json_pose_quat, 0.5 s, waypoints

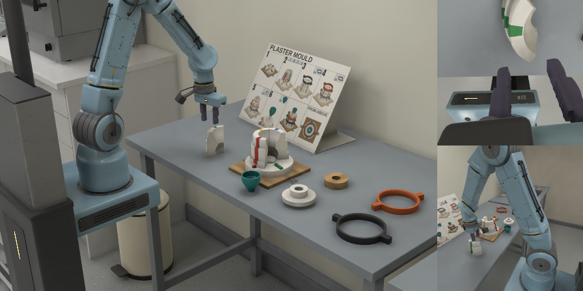R 432 -14 981, 0 0 -100, 19 -98 0, 38. Base. Camera -694 -1514 1714, 56 72 -41, 78 -63 -4
{"arm": {"position": [0.432, -0.014, 0.981], "rotation": [0.001, 0.996, 0.094, -0.002], "gripper": 0.038}, "base": [0.000, 0.000, 0.000]}

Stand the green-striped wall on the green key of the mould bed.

{"arm": {"position": [0.455, -0.010, 0.947], "rotation": [-0.002, 0.996, 0.094, 0.001]}}
